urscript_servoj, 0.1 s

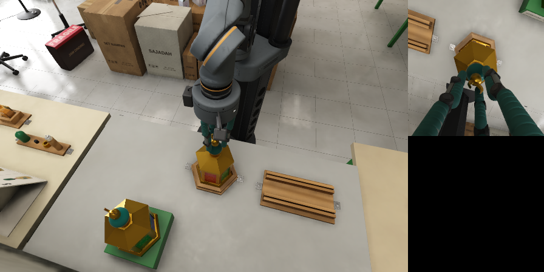R joints -52 19 19 101 -19 71 101, 442 313 214, -1 0 -100, 100 4 -1, 35. Torso joints 777. Base. Camera 681 537 718, -37 -42 -83, -73 69 -2
servoj([-0.9098, 0.3316, 0.3245, 1.7672, -0.3345, 1.2407, 1.7576])
rq_move(184)
set_torso([0.777])
set_base([0.000, 0.000, 0.0000])

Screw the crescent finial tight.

servoj([-0.8370, 0.2328, 0.3125, 1.7870, -0.3240, 1.2293, 1.3225])
